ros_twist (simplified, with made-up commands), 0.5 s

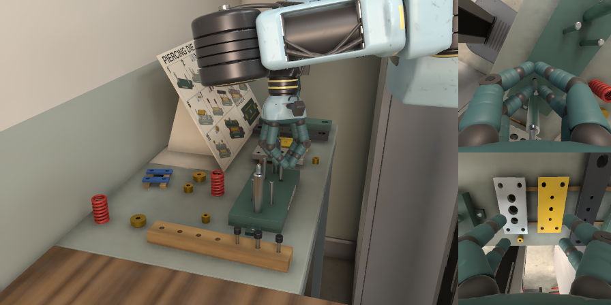R 344 -172 936, 0 0 -100, 1 -100 0, 69, tips 19 -43 131, 19 43 131, -19 43 131, -19 -43 131. L 301 44 901, -11 18 -98, 86 50 0, 0, tips 19 6 130, 19 -7 130, -19 -8 131, -19 12 131. Base. Camera 166 850 1273, 28 -87 -40, -95 -30 -1

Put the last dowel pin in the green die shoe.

right_twist: {linear: {x: 0.000, y: 0.000, z: 0.000}, angular: {x: 0.00, y: 0.00, z: 0.00}}
right_gripper: {position: 0.070}
right_thumb: {thumb_x: 0.000, thumb_y: 0.000, thumb_z: 0.000}
right_index: {index_x: 0.000, index_y: 0.000, index_z: 0.000}
right_middle: {middle_x: 0.000, middle_y: 0.000, middle_z: 0.000}
right_ring: {ring_x: 0.000, ring_y: 0.000, ring_z: 0.000}
left_twist: {linear: {x: 0.000, y: 0.000, z: -0.011}, angular: {x: -0.03, y: -0.02, z: 0.00}}
left_gripper: {position: 0.000}
left_thumb: {thumb_x: 0.000, thumb_y: 0.000, thumb_z: 0.000}
left_index: {index_x: 0.000, index_y: 0.000, index_z: 0.000}
left_middle: {middle_x: 0.000, middle_y: 0.000, middle_z: 0.000}
left_ring: {ring_x: 0.000, ring_y: 0.000, ring_z: 0.000}
cmd_vel: {linear: {x: 0.000, y: 0.000}, angular: {z: 0.000}}
